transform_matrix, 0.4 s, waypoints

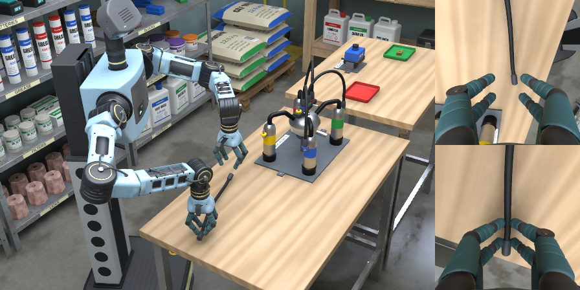R 366 -346 34, -1 0 -100, 100 -5 -1, 7, tips 19 -11 132, 19 12 132, -19 11 131, -19 -15 131. L 435 -65 102, 0 0 -100, -93 38 0, 40, tips 19 28 131, 19 -28 131, -19 -28 131, -19 28 131. Base. Camera 608 -1632 1179, -12 84 -54, 99 11 -5
right matrix: 0.050 0.999 -0.006 0.366 0.999 -0.050 0.001 -0.346 0.001 -0.007 -1.000 0.034; gripper: 0.007; thumb: 0.019 -0.011 0.132; index: 0.019 0.012 0.132; middle: -0.019 0.011 0.131; ring: -0.019 -0.015 0.131
left matrix: -0.376 -0.926 0.003 0.435 -0.926 0.376 0.001 -0.065 -0.003 -0.003 -1.000 0.102; gripper: 0.040; thumb: 0.019 0.028 0.131; index: 0.019 -0.028 0.131; middle: -0.019 -0.028 0.131; ring: -0.019 0.028 0.131
base: 0.000 0.000 0.000

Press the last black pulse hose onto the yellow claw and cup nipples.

right matrix: 0.052 0.999 -0.006 0.366 0.999 -0.052 0.001 -0.346 0.001 -0.007 -1.000 0.034; gripper: 0.000; thumb: 0.018 0.014 0.118; index: 0.019 -0.021 0.111; middle: -0.019 -0.020 0.112; ring: -0.019 0.019 0.112
left matrix: -0.241 -0.971 -0.003 0.419 -0.971 0.241 -0.002 -0.063 0.003 0.002 -1.000 0.043; gripper: 0.032; thumb: 0.019 0.027 0.131; index: 0.019 -0.026 0.131; middle: -0.019 -0.026 0.131; ring: -0.019 0.026 0.131
